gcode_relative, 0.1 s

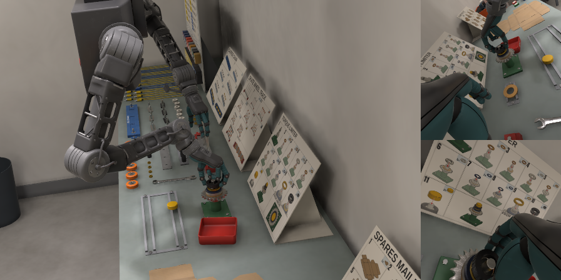R 276 -142 121, 0 0 -100, 94 -35 0, 44, tips 15 16 125, 24 74 126, 6 74 126, -10 40 66. L 272 185 182, 1 0 -100, -34 94 -1, 96, tips 15 12 123, 23 -106 124, 6 -106 125, -10 -40 66. Camera 85 -1766 1024, 11 90 -41, 98 -16 -9

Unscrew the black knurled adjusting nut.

T1 G91 G1 X0.0 Y0.0 Z0.0 A0.0 B0.0 C2.0 S26.2
T1 M100 (thumb) 2.0 6.9 -6.0
T1 M100 (index) -1.0 -5.2 -2.1
T1 M100 (middle) 0.1 -4.2 -2.5
